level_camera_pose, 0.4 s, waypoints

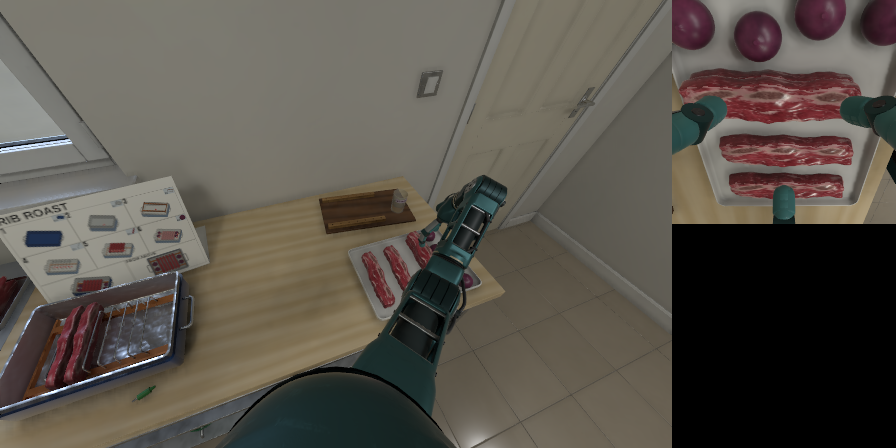R 311 577 469, -12 99 -4, -20 -6 -98, 90, tips 0 -54 153, 46 26 153, -46 26 153. Base. Head 0 47. Camera 698, 0 73 68, 100 0 0
R578644367488599496480494402090t500500500i500500500m500500500 B500500500 E500500

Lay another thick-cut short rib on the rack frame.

R579646371488599496480494402090
